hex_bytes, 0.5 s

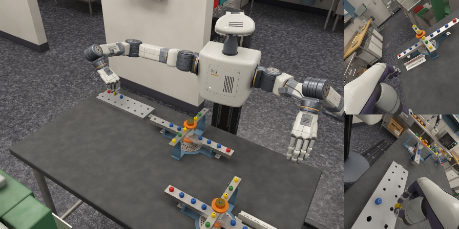R -284 894 1343, 1 100 -1, 80 -1 -60, 4, tips 15 32 124, 16 57 126, 7 45 64, -10 42 57, -22 41 52. L 441 759 797, 0 100 0, 41 0 91, 96, tips 15 12 123, 21 -106 124, 4 -106 125, -13 -107 122, -28 -104 102. Base. Camera 971, 1 61 79, 100 -2 0

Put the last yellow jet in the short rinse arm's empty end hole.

941D6A6B280C80979BFFF800800800800800800800800800800800800800800800800800800800800800000800800800800800800800800800800800800800800800800800800
